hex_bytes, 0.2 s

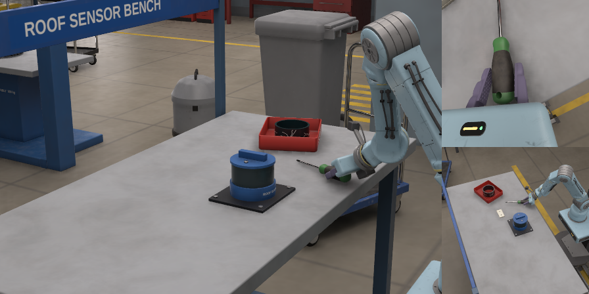R 308 664 1796, -47 60 65, 81 -1 59, 39. Camera 681, 0 31 95, 100 1 0

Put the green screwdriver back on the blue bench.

7FE80C7FF7FB7ED803632
